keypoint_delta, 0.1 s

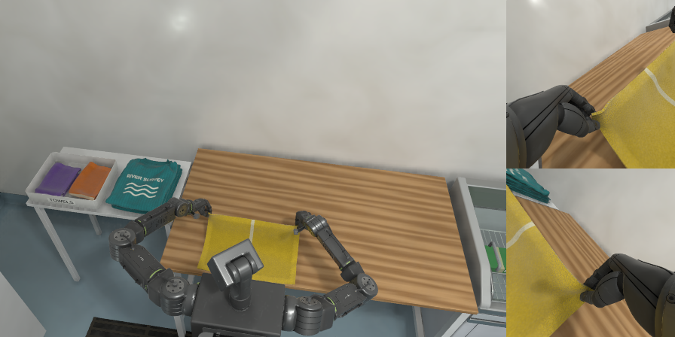R 247 1508 1112, -11 98 15, -21 -17 96, 2, tips 12 28 105, 18 42 105, 3 43 106, -10 38 103, -23 40 92. L -155 1510 1164, 35 94 0, -46 17 -87, 1, tips 12 -32 105, 18 -48 106, 3 -43 105, -11 -40 103, -23 -42 92. Base. Camera 1651, 2 72 69, 100 -3 0

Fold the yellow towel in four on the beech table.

R501500511499498505501500496t500504499i500498499m500499499r500500500l500500500 L502499511501499505497501497t500499500i500501499m500500500r500500500l500500500
